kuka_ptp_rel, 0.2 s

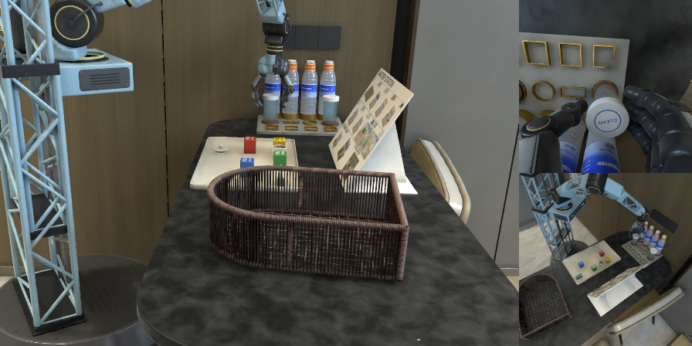R joints 25 57 45 95 -48 51 -108, 761 67 95, -3 2 -100, -84 54 4, 64, tips 0 -43 176, 30 40 178, 0 44 178, -30 40 178. Torso joints 509. Base. Camera -353 -1631 523, 50 80 -33, 85 -53 2

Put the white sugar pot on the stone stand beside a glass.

GRIP(71.4)
SET_index({index_x 0.0, index_y 1.3, index_z -0.4})
